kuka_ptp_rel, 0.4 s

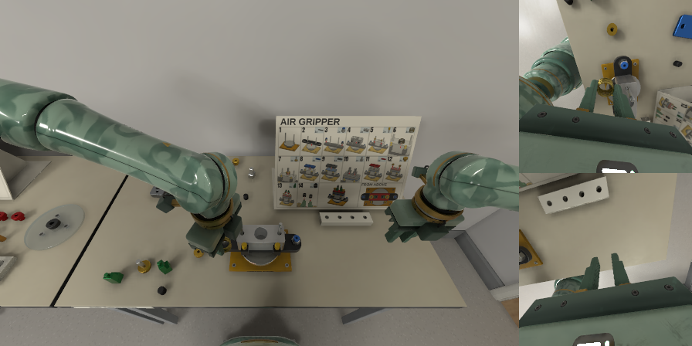R joints 89 75 -102 130 105 -93 83, 338 -321 142, 0 0 -100, 1 -100 0, 23. L joints 105 25 -113 128 109 -83 14, 316 78 163, 0 0 -100, 93 -38 0, 28. Torso joints 377. Base. Head 0 48. Camera 131 0 592, 67 0 -74, 0 -100 0

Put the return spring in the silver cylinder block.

R: PTP_REL {A1 0.02, A2 -0.07, A3 0.00, A4 0.01, A5 0.03, A6 -0.05, A7 0.10}
L: PTP_REL {A1 -2.21, A2 -11.16, A3 3.49, A4 -14.83, A5 4.94, A6 -1.94, A7 -9.70}
L: GRIP(18.2)
